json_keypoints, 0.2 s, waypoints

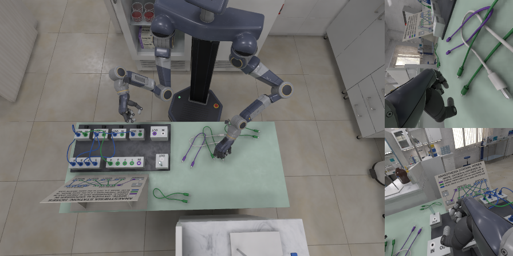R 504 -231 1000, 20 74 -64, 97 -26 0, 16, tips 17 25 106, 17 69 108, 6 43 74, -10 40 66, -22 39 60. L 541 266 791, 51 37 -78, -58 81 0, 13, tips 17 -27 107, 18 -67 108, 6 -44 74, -10 -40 66, -21 -39 59. Base. Camera 857 102 1963, -36 -5 -93, -24 97 4
{"right": {"points": [480.3, -319.8, 1077.4, 486.9, -226.4, 1000.2, 521.8, -235.8, 1000.2], "thumb": [16.8, 24.9, 106.4], "index": [17.0, 68.6, 108.1], "middle": [6.3, 43.3, 73.9], "ring": [-9.8, 40.2, 66.1], "little": [-21.5, 39.2, 60.0]}, "left": {"points": [480.0, 222.2, 884.8, 531.4, 279.9, 791.5, 550.9, 252.8, 791.4], "thumb": [16.9, -26.9, 106.8], "index": [17.7, -66.8, 107.9], "middle": [6.5, -43.7, 74.1], "ring": [-9.8, -40.4, 65.9], "little": [-21.5, -39.0, 59.4]}, "base": [0.0, 0.0, 0.000]}

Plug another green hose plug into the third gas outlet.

{"right": {"points": [480.3, -319.8, 1077.4, 487.0, -226.5, 1000.2, 521.6, -235.8, 1000.3], "thumb": [16.6, 24.6, 106.4], "index": [16.8, 68.7, 108.0], "middle": [6.3, 43.3, 74.0], "ring": [-9.8, 40.2, 66.2], "little": [-21.4, 39.2, 60.1]}, "left": {"points": [475.4, 219.8, 866.1, 526.2, 277.5, 772.7, 544.4, 253.4, 772.6], "thumb": [16.9, -29.9, 105.8], "index": [17.7, -63.8, 106.9], "middle": [6.5, -43.4, 73.8], "ring": [-9.8, -40.5, 65.8], "little": [-21.5, -39.0, 58.4]}}
